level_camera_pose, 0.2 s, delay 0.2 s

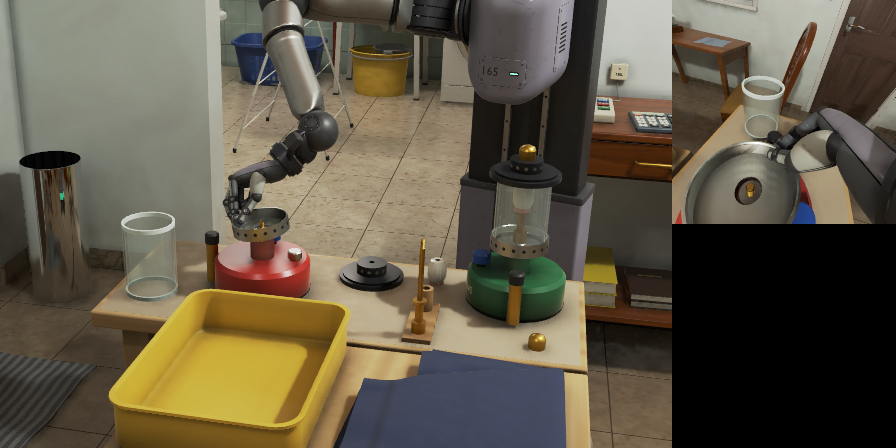R -155 601 1526, -22 78 -58, -93 1 36, 0, tips 14 33 104, 14 42 105, 5 41 104, -8 36 47. Base. Camera 720, 1 37 93, 100 -2 0
R461650631478578442407501536000t500500500i500500500m500500500r500500500 B500500500

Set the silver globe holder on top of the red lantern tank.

R461650632475577442407497536000t504523489i502488495m499492496
